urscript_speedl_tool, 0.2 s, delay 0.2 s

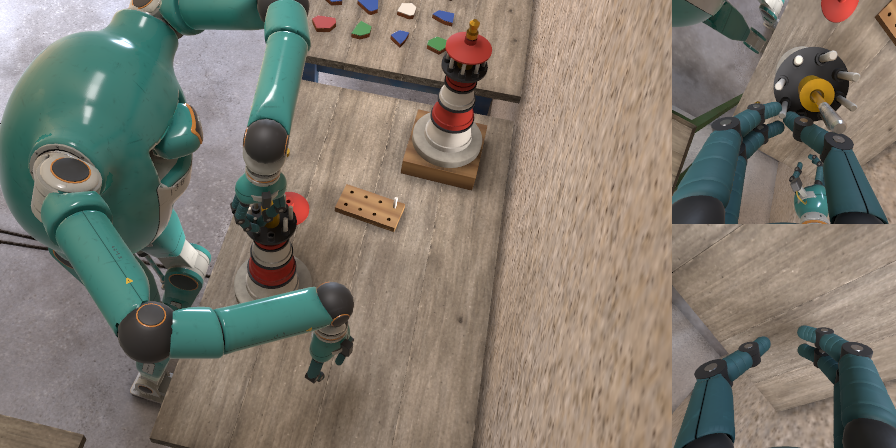R 45 1371 641, 0 100 0, 57 0 82, 30, tips 0 -24 145, 12 23 146, -12 23 147. L -92 1194 847, -10 99 3, 95 8 29, 0, tips 0 8 146, 12 -11 147, -12 -6 146. Base. Camera 1504, 4 82 58, 100 -4 0

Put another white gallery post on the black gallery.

speedl(in_tool([0.000, 0.000, 0.000, 0.00, 0.00, 0.00]), a=5) # right
rq_move(196) # right
set_thumb([0.000, 0.000, 0.000]) # right
set_index([0.000, 0.000, 0.000]) # right
set_middle([0.000, 0.000, 0.000]) # right
speedl(in_tool([0.000, 0.000, 0.007, 0.00, 0.00, 0.00]), a=5) # left
rq_move(255) # left
set_thumb([0.000, 0.020, 0.007]) # left
set_index([0.000, -0.017, 0.008]) # left
set_middle([0.000, 0.000, 0.000]) # left
set_base([0.000, 0.000, 0.00])
